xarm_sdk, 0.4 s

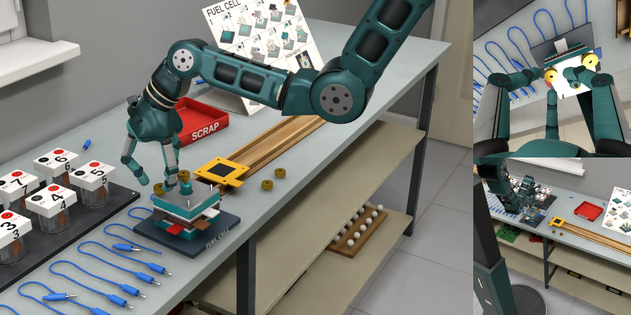R 519 155 119, -2 -2 -100, -78 -62 3, 40, tips 0 -28 152, 24 14 152, -25 14 152. Base. Camera -241 933 744, 53 -70 -48, -80 -60 0
arm.set_servo_cartesian([518.7, 154.9, 118.7, 178.4, 0.1, -51.4])
arm.set_gripper_position(229)
arm.move_thumb(0.0, -28.3, 152.2)
arm.move_index(24.2, 14.0, 152.2)
arm.move_middle(-24.7, 14.3, 152.2)
base.move(0.0, 0.0, 0.0)

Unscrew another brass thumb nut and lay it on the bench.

arm.set_servo_cartesian([518.7, 156.4, 118.2, 178.6, 0.2, -61.4])
arm.set_gripper_position(228)
arm.move_index(24.1, 13.9, 151.9)
arm.move_middle(-24.8, 13.7, 151.6)
base.move(-0.1, 0.0, 0.0)
